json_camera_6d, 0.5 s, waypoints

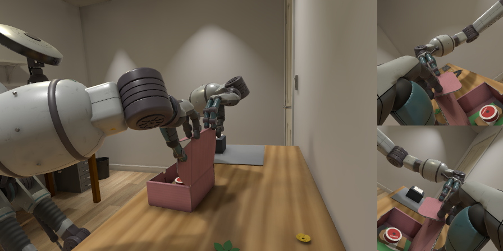R -5 49 622, 25 76 60, 28 -65 70, 63, tips 20 18 153, 31 104 155, 6 99 154. L 91 10 829, -19 93 -31, 45 36 82, 64, tips 20 -18 153, 30 -104 154, 5 -100 155. Base. Camera 351, -6 -99 -16
{"right": {"position": [-0.005, 0.049, 0.622], "rotation": [-0.926, 0.008, 0.377, 0.281, -0.653, 0.703], "gripper": 0.063, "thumb": [0.020, 0.018, 0.153], "index": [0.031, 0.104, 0.155], "middle": [0.006, 0.099, 0.154]}, "left": {"position": [0.091, 0.010, 0.829], "rotation": [-0.876, -0.015, 0.483, 0.446, 0.362, 0.819], "gripper": 0.064, "thumb": [0.020, -0.018, 0.153], "index": [0.030, -0.104, 0.154], "middle": [0.005, -0.100, 0.155]}, "base": [0.000, 0.000, 0.000]}

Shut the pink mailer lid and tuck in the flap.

{"right": {"position": [-0.013, 0.050, 0.623], "rotation": [-0.804, -0.035, 0.593, 0.457, -0.673, 0.581], "gripper": 0.044, "thumb": [0.021, 0.025, 0.153], "index": [0.029, 0.097, 0.155], "middle": [0.006, 0.098, 0.154]}, "left": {"position": [0.085, 0.012, 0.835], "rotation": [-0.965, 0.027, 0.261, 0.251, 0.387, 0.887], "gripper": 0.045, "thumb": [0.021, -0.023, 0.153], "index": [0.030, -0.099, 0.154], "middle": [0.006, -0.099, 0.155]}, "base": [0.000, 0.000, 0.000]}
